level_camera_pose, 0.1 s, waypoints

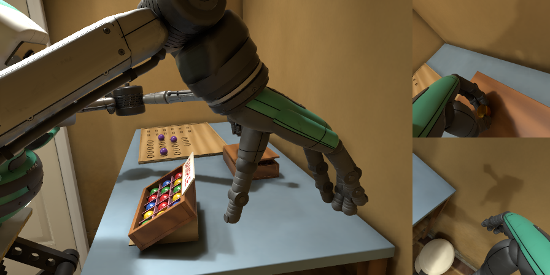R 77 161 285, 0 100 0, 97 0 23, 96, tips 15 -12 123, 21 106 124, 4 106 125, -13 107 122, -28 104 102. L 124 297 919, 10 100 0, -32 3 -95, 15, tips 15 -32 124, 24 -62 125, 5 -62 125, -11 -43 56, -22 -42 51. Base. Camera 377, -1 28 96, 100 5 0
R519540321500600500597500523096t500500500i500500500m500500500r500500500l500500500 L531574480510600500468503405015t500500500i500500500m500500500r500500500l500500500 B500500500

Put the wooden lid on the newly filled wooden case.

L530574480510600500468503405000t502482494i498509497m500508497r501501500l501500501
